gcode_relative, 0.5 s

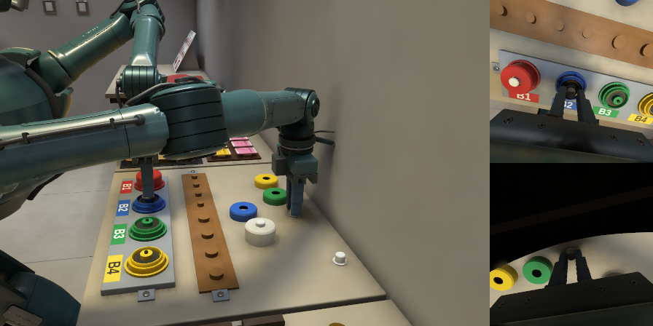R 578 -13 20, 3 0 -100, 0 -100 0, 16. L 292 53 53, -1 0 -100, 0 -100 0, 21. Base. Camera 323 -681 391, 21 91 -37, 98 -21 2

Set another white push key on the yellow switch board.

T1 G91 G1 X-20.1 Y-9.1 Z28.6 A0.0 B0.0 C0.0 S10.7
T2 G91 G1 X1.7 Y0.8 Z9.0 A0.0 B0.0 C0.5 S21.6
